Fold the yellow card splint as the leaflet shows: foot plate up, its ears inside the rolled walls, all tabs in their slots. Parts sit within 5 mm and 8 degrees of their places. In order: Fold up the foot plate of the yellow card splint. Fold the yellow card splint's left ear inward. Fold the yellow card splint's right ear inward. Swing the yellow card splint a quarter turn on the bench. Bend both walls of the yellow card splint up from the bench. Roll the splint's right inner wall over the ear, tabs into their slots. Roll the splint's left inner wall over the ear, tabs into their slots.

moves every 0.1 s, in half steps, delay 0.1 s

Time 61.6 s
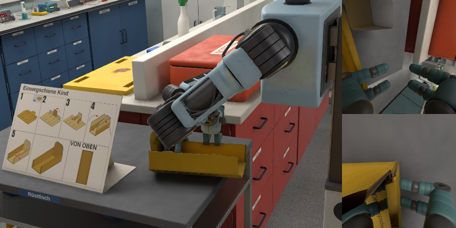C520 R492685632499600497528504596003t519486606i519506603m481507603r481488604e562611660 L526663637522562575518422559032t519525609i519476608m481477608r481525609e491612525

L500514500i500498502m500497502
Rm500494499 Li500497502
Ri500496500 Li500497503
Rt500506492i500499502m500497502r500511487 Li500496503m500496503
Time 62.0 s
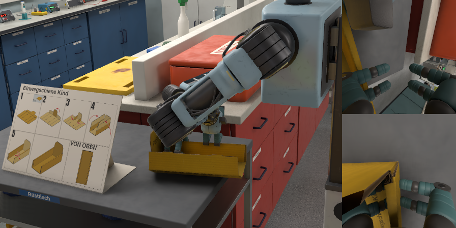C520 R492685632499600497528504596003t519486606i519506603m481507603r481488604e562611660 L526663637522564574519423561032t519525609i519477608m481477608r481525609e491611526

Rt500504494i500501504m500500504r500509489 L498514496m500495503
R501506498t500503494i500503504m500501504r500508490 L499516495505498496500i500496503m500495503
Rt500503495i500503504m500501504r500507491 L497518494i500496503m500495503
R502506501t500502495i500501501m500500501r500505493 L497524494i500495503m500494503
R502508501t500501496r500504496 L498536492i500494503
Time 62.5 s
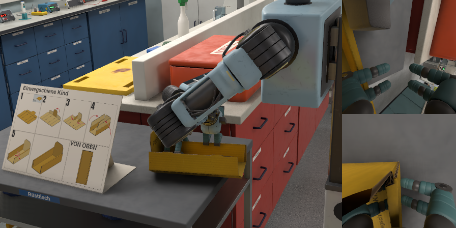C520 R492686632499600497528504596007t519486606i519509607m481510607r481489602e561611660 L526663637522563574518423561031t519525609i519478609m481477609r481525609e491612525

R502508501m500499499r500503497 L498542492i500493503m500493503
R502508501t500506498i500491494m500490494r500506500 Li500492503m500492503
Rm500491494 Li500490504m500490504
Rt500505498i500493495 L498534496i500489504m500489504
